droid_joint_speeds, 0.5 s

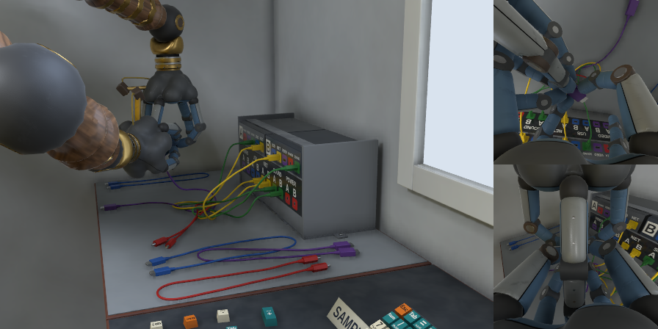R joints 46 70 -122 121 -42 -29 -121, 616 122 979, 54 82 -17, 52 -49 -70, 2, tips 0 -9 180, 15 1 179, 0 13 181, -15 1 179. L joints -62 96 104 110 -91 -74 -81, 632 148 970, 0 0 -100, -84 55 0, 18, tips 0 18 162, 116 0 177, -1 -19 162, -116 0 177. Torso joints 346. Base. Camera 460 -1056 1209, 27 93 -23, 96 -29 -3

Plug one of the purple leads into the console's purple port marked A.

[0.00, 0.01, 0.00, 0.00, 0.01, 0.00, 0.00, 1.00, 0.000, 0.017, -0.009, -0.022, -0.001, -0.010, 0.001, -0.021, -0.012, 0.022, -0.002, -0.013, 0.02, 0.05, -0.03, -0.01, -0.06, -0.01, -0.01, 0.87, 0.000, 0.011, 0.001, 0.034, 0.000, -0.018, 0.002, -0.007, 0.000, -0.033, 0.000, -0.017, 0.001, 0.000, 0.000, 0.000]
